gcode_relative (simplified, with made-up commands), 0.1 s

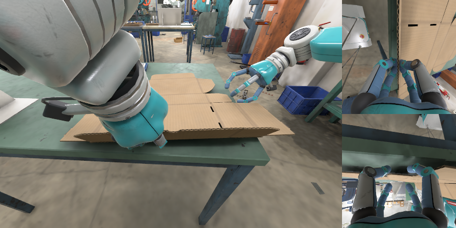R 544 -220 42, -10 72 -69, -76 39 52, 49, tips 0 -31 123, 32 0 123, 0 31 123, -32 0 123. L 322 39 85, 40 -8 -91, 65 72 22, 0, tips 0 6 122, 7 0 122, 0 -8 122, -7 0 122. Base. Head 0 40. Camera 162 0 268, 77 0 -64, 0 -100 0

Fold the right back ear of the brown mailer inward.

T1 G91 G1 X0.1 Y1.7 Z-5.4
T2 G91 G1 X0.2 Y0.2 Z0.3 A0.0 B0.0 C0.0 S0.0
